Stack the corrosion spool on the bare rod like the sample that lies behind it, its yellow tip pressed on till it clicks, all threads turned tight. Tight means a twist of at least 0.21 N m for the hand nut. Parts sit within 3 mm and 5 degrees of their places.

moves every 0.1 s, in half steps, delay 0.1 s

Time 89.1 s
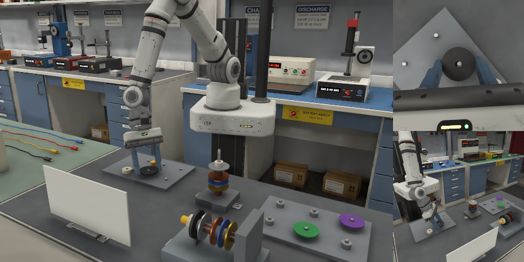C519 R463611476518591462409500458056e483477535

R514440491500498500500
R532424479500494500500
R556424463500490500500
R573436451500488500500
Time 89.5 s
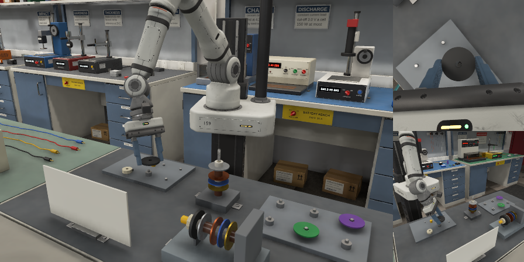C519 R467598473518591462410500456056e491469539

R582446445500486500500
R584448445500484500500
R584446445500484498500
R586448443500486498500
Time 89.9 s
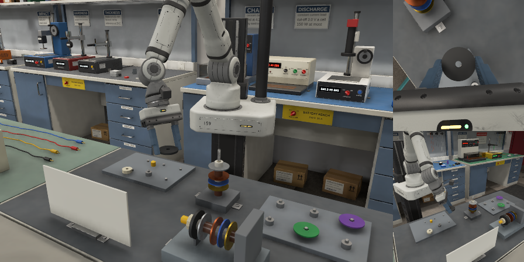C519 R483587463522591464415500447056e502465539

R586450443500486500500
R588456442500486500500
R588468442500488498500
R586484443500492498500
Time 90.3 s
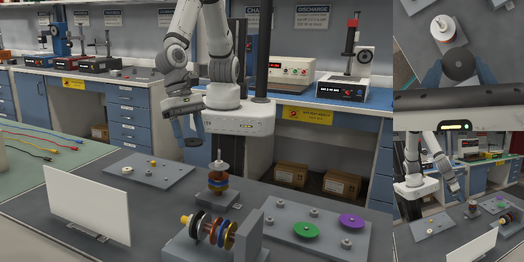C519 R501578451525591467421500439056e511465537

R568496455
R547502469498496500500
R522500487498498500500
R507500496
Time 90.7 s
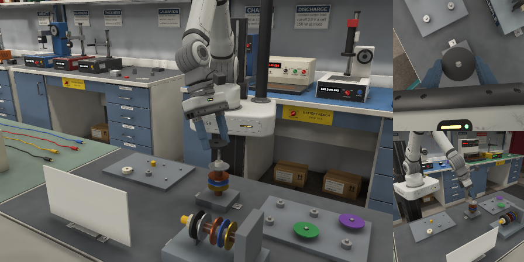C519 R514577443527591468423500436056e515466533

hold
hold
R498508500
R498516500
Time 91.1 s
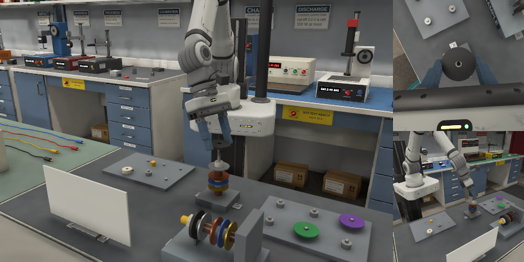C519 R514577442527591467423500437056e515466533

R498524500
R498526500
R500532502
R500538502
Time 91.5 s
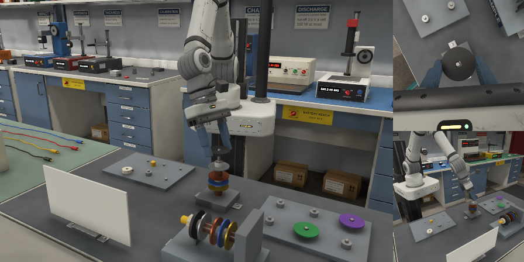C519 R514583442527591467423500437056e514468530

R500534500
R500522500
R500510500
hold
